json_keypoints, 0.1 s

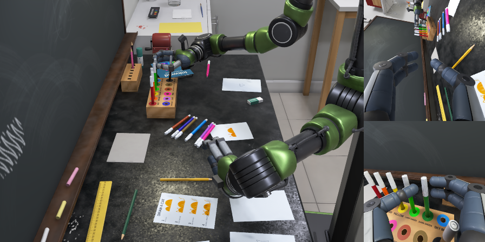R 624 -258 130, 90 44 -6, 44 -90 1, 19, tips 0 -19 130, 12 17 130, -12 17 130. L 377 262 143, 46 -87 -15, -13 10 -99, 22, tips 0 20 146, 12 -19 147, -12 -18 146. Base. Camera 326 1044 734, 13 -83 -54, -99 -14 -2
{"right": {"points": [515.9, -310.7, 136.7, 615.0, -240.7, 129.6, 632.0, -275.6, 129.9], "thumb": [0.0, -18.8, 130.0], "index": [11.5, 16.9, 130.3], "middle": [-11.5, 17.2, 130.3]}, "left": {"points": [321.1, 366.5, 161.3, 373.9, 263.8, 122.6, 379.5, 259.7, 163.8], "thumb": [0.0, 20.1, 145.5], "index": [11.5, -19.1, 146.9], "middle": [-11.5, -18.5, 146.3]}, "base": [0.0, 0.0, 0.000]}

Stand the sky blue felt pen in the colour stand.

{"right": {"points": [514.2, -310.7, 138.8, 613.2, -240.5, 131.7, 630.5, -275.9, 132.0], "thumb": [0.0, -19.1, 129.9], "index": [11.5, 17.1, 130.2], "middle": [-11.5, 18.2, 130.2]}, "left": {"points": [321.3, 366.4, 161.3, 374.0, 263.7, 122.6, 379.6, 259.6, 163.7], "thumb": [0.0, 19.4, 145.6], "index": [11.5, -18.9, 147.0], "middle": [-11.5, -18.6, 146.3]}}
